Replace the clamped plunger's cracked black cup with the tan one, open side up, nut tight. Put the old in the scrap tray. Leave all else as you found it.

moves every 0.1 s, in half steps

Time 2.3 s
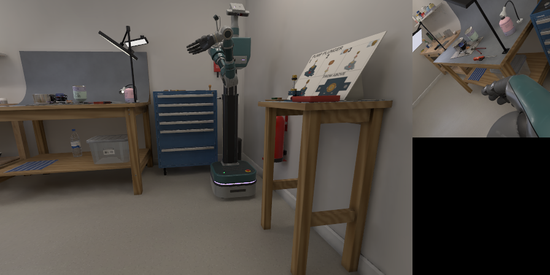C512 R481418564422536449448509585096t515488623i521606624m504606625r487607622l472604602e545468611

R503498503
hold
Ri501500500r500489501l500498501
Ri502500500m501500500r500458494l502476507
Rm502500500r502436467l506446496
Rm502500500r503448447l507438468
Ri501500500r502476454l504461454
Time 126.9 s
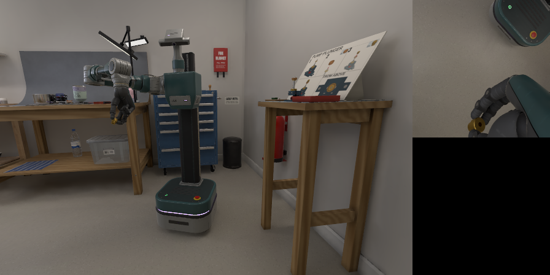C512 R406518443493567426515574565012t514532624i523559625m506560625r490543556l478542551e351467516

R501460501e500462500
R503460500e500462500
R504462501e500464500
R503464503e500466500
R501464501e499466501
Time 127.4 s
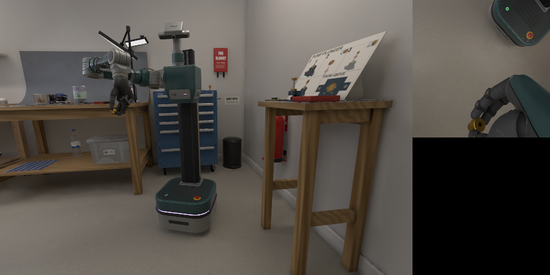C512 R406509443493567426515574565012t514532624i523559625m506560625r490543556l478542551e351457516

R501466501e499468501
R501466501e500470500
R503468503e500470500
R501466501e500470500
R501466501e500470500
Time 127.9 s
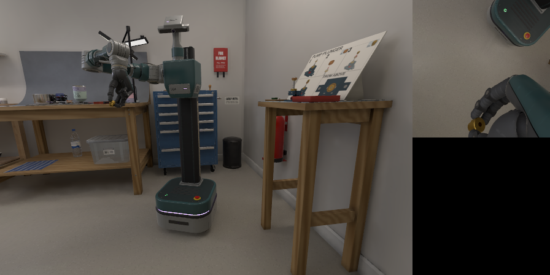C512 R405501443493567426515574565012t514532624i523559625m506560625r490543556l478542551e351449516

R501466501e500470500
R503470503e500470500
R504470501e497470500
R503460500e497462500
R501450501e500454500
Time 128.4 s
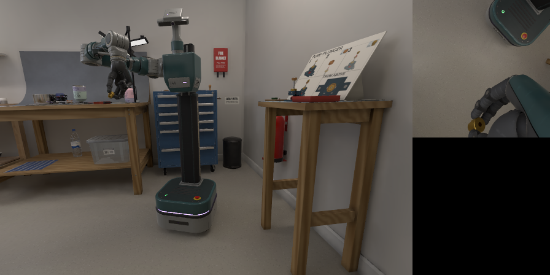C512 R406492443493567426515574565012t514532624i523559625m506560625r490543556l478542551e351440516

R501450501e499454501
R503456503e499458501
R501458501e500460500
R501458501e500460500
R501456501e500460500
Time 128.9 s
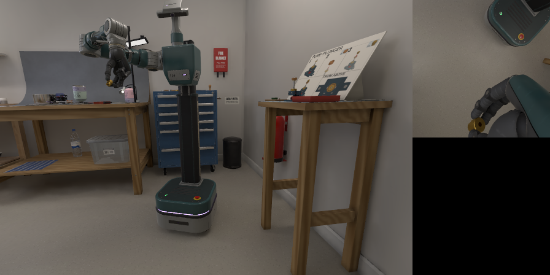C512 R405481443493567426515574565012t514532624i523559625m506560625r490543556l478542551e351429516

R503456503t502514496e500460500
R503458503e500460500
R504458501e500460500
R503460500e500462500
R501462501e500464500
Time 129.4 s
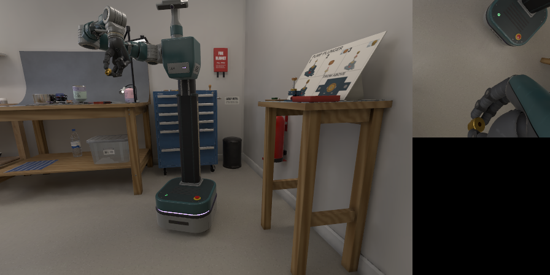C512 R406471443493567426515574565012t516532624i523559625m506559625r490543556l478542551e351419516

R501460501e499464501
R503464503e499466501
R503464503e500468500
R503466503e500468500
R501464501e500468500
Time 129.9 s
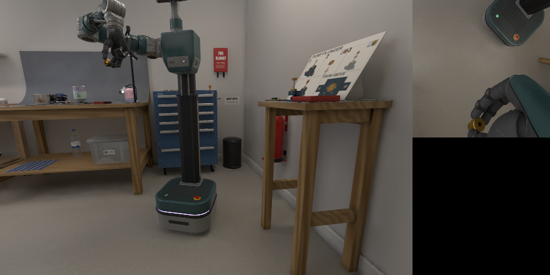C512 R405462443493567426515574565012t516532624i523559625m506559625r490543556l478542551e351410516

R501466501e500468500
R504466501t499514496e497468500
R504460501e497460500
R503452503e500454500
R503452503e499456501
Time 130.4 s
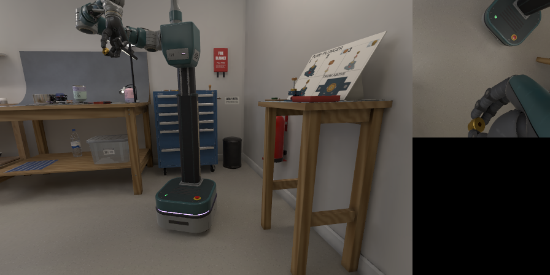C512 R405452443493567426515574565012t515532624i523559625m506559625r490543556l478542551e351400516

R503458503e499460501
R501464501e500464500
R501470501e500468500
R501478501e500474500
R503488503e500484500
